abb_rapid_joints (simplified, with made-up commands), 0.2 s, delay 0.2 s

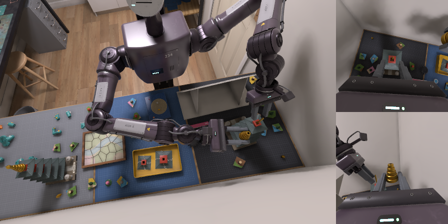R joints 85 22 -81 91 -8 6 -95, 564 211 319, 26 96 0, 96 -26 0, 33. L joints -2 130 24 117 -63 22 -36, 493 323 271, 47 3 -88, 6 -100 0, 38. Torso joints 590. Base. Camera 648 -43 897, -39 2 -92, 23 97 -8
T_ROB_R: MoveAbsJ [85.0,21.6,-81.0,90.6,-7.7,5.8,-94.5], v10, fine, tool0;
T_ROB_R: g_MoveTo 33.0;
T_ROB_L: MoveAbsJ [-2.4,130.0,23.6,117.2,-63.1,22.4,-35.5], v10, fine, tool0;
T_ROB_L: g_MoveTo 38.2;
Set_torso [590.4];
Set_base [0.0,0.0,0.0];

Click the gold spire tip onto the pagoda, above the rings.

T_ROB_R: MoveAbsJ [85.6,14.9,-81.5,84.4,-8.0,11.7,-95.4], v150, fine, tool0;
T_ROB_R: g_MoveTo 0.3;
T_ROB_L: MoveAbsJ [10.8,120.2,15.7,118.1,-68.8,17.8,-45.5], v300, fine, tool0;
Set_torso [589.4];
Set_base [-0.1,-0.1,0.0];
